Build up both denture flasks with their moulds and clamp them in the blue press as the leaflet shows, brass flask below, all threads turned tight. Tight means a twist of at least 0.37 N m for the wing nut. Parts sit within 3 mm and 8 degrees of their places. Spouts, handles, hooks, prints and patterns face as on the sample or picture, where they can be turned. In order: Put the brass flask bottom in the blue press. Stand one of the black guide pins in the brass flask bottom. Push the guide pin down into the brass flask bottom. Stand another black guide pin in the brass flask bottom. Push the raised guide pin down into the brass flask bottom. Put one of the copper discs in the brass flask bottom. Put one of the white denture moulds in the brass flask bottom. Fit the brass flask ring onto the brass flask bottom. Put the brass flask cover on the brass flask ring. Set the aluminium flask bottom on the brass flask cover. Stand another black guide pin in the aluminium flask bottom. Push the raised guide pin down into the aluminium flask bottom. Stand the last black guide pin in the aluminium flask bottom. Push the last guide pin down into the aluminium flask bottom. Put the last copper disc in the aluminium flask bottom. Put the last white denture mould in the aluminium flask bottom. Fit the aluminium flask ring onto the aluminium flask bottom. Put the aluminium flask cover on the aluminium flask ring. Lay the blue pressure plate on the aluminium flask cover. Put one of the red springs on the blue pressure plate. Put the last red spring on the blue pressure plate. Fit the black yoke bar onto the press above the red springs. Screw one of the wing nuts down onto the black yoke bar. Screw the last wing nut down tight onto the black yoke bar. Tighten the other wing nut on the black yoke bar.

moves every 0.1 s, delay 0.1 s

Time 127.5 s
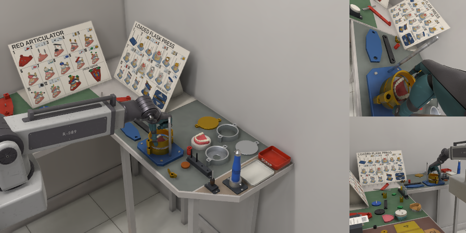C535 R482779615513599497528499596054t516496622i516597621m507533570r492528565l483531556e451726576

hold
R501499500
hold
hold
R501500500t500521501i500484503
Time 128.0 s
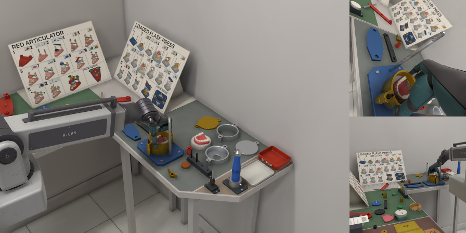C535 R482781615513599497528499596055t516496622i515597620m507533570r492528565l483531556e451727576

Rt500507501i500495501r500500499l500500501
R500499500t500499500i501500500r500500499l499500500
Ri500501500r499500500l501500500
Rr499500500l501500500
R501500499t500500501r501500500
Rt500499500i500501499r501500500
Rt500499500
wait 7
Rm500500501r499500500l500500501
R501498500t500499500m500500502r499500501l500500502
R501490500
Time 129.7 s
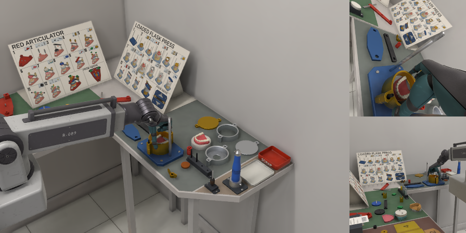C535 R482781615513599497528499596059t515493622i516600620m507533570r493528565l484531556e451727576

R501480500i500501500m500501507r500500503l500500506
R503467501t500499500i500502499m500502509r500500505l499500505
R507459504500501501500m500502509r500502508l499501509
R519465515501504502500m500502508r499502505l499501505
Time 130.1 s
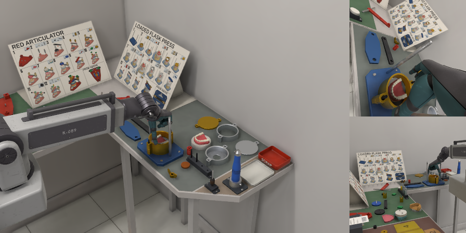C535 R482773615513599497528499596061t515491622i516601620m507534577r492528569l483531561e451721576

R531477525502507502500i500501500m499502506r499502505l500501504
R539493533502508502500l500501502
R541504535502509502500i500501500m500501502r500501503l500501502
R543508535502509503500l500501502
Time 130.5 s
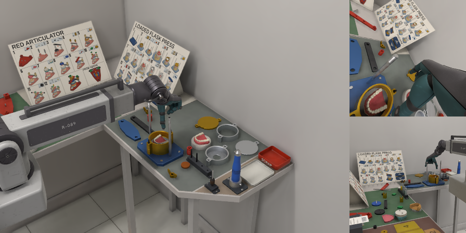C535 R493763624510599498536498593063t515491622i516602619m506536585r491531576l482532567e461712585

R543509535502509502500l500500503
R543509535503509502500
R542509535503509502500
R542509534503509501500
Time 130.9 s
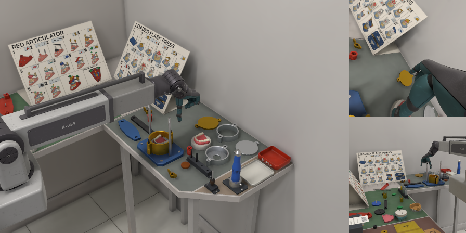C535 R510766639505600499548498588064t515491622i516603619m507536586r491531578l482532570e477716600

R541511534503509501500
R538518532503508501500
R534528528503507501500
R525537520502506501500
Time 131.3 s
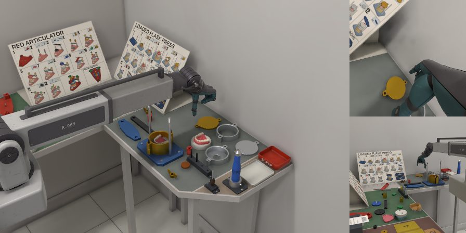C535 R527771654503600502559497581064t515491622i516603619m507536586r491531578l482532570e492720614

R515542512
R506536505
R502526501501501499500
R500512499
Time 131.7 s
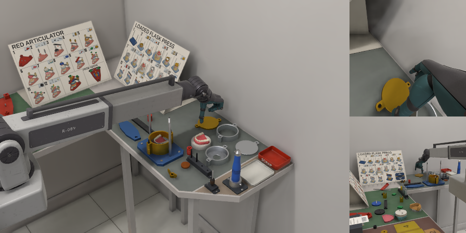C535 R534786660502600503563496578064t515491622i516603619m507536586r491531578l482532570e499734620

R500504499500500500500
hold
hold
Rt499496498i505494502
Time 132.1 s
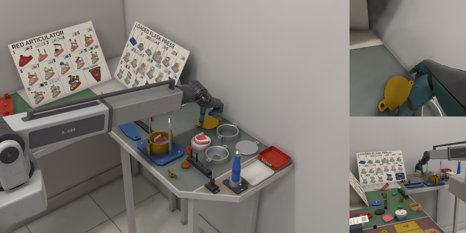C535 R534789660502600504563496577064t515491622i516603619m507536586r491531578l482532570e499737620

Rt499493497i505489504
Rt499491496i504490503
hold
hold
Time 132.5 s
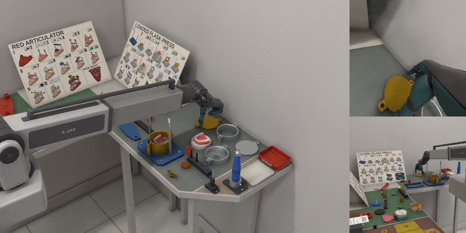C535 R534789660502600504563496577066t514483619i521592622m507536586r491531578l482532570e499737620

hold
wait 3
R502508501
R503515503
R502516503
